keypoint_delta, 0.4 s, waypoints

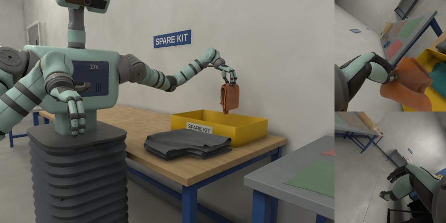R -199 128 519, 17 95 -26, 51 -31 -80, 37, tips 13 14 104, 17 64 105, 3 64 105. L 333 64 1292, 20 98 -8, -63 19 75, 3, tips 14 -32 104, 18 -47 105, 4 -48 106. Base. Camera 349, 0 16 99, 100 0 0

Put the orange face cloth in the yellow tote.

R500500500497501503502499496t500500500i500500500m500501500 L521505554502499515497503521t502470483i498522488m500511494 B500500500
